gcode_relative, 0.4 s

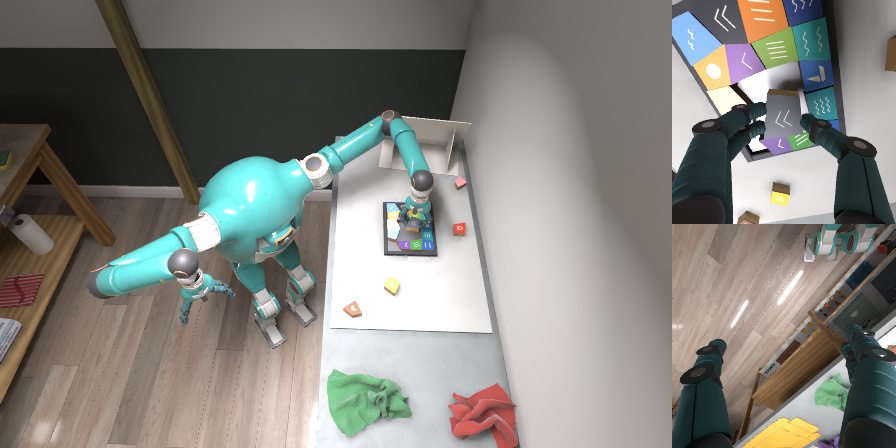R 333 -341 260, -1 0 -100, 0 100 0, 126, tips 0 -75 146, 12 74 147, -12 74 147. L 410 434 87, 0 1 -100, 88 48 0, 35, tips 0 26 145, 12 -25 146, -12 -27 146. Base. Camera 1027 -385 1412, -48 36 -80, 62 79 -2

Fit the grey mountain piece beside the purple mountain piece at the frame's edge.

T2 G91 G1 X-5.0 Y-35.5 Z-14.1 A0.0 B-0.1 C5.5 S20.2
